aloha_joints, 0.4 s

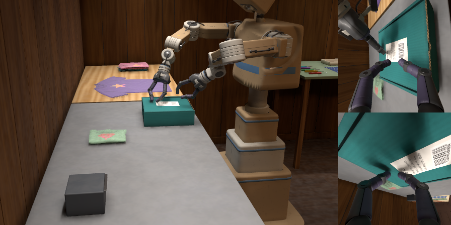R joints 96 0 -111 62 -41 4 18, 553 24 95, 34 42 -84, -77 63 0, 15, tips 0 -17 147, 0 15 147. L joints 95 34 -111 130 -34 -51 149, 432 80 132, 64 -45 -62, -69 2 -73, 16, tips 0 17 146, 0 -16 146. Torso joints 459. Base. Camera 731 1834 628, -13 -94 -32, -99 13 0
[1.652, 0.588, -1.936, 2.262, -0.591, -0.888, 2.599, 0.13, 0.000, 0.017, 0.146, 0.000, -0.016, 0.146, 1.678, -0.001, -1.943, 1.090, -0.714, 0.076, 0.316, 0.12, 0.000, -0.017, 0.147, 0.000, 0.015, 0.147, 0.459, 0.000, 0.000, 0.000]

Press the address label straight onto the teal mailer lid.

[1.730, 0.866, -1.938, 2.284, -0.522, -0.669, 2.407, 0.13, 0.000, 0.016, 0.146, 0.000, -0.017, 0.146, 1.677, -0.030, -1.928, 1.117, -0.730, 0.036, 0.353, 0.11, 0.000, -0.016, 0.146, 0.000, 0.014, 0.147, 0.459, 0.000, 0.000, 0.000]
